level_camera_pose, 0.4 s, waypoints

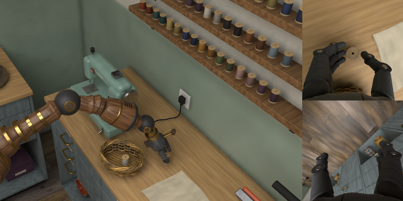R -14 1359 312, 0 100 0, 17 0 99, 126, tips 0 -75 145, 23 74 147, 0 74 147, -23 74 147. L 133 1277 1139, 43 90 8, 17 0 -98, 39, tips 0 31 145, 23 -26 147, 0 -26 147, -23 -26 147. Camera 2202, 3 64 77, 100 -5 0
R497840328500600500517500599126t500500500i500500500m500500500r500500500 L533819535543590508517500402039t500500500i500500500m500500500r500500500

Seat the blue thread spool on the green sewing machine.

R496840328 L533820535543590508517500402014t500492499i500505500m500506499r500505500
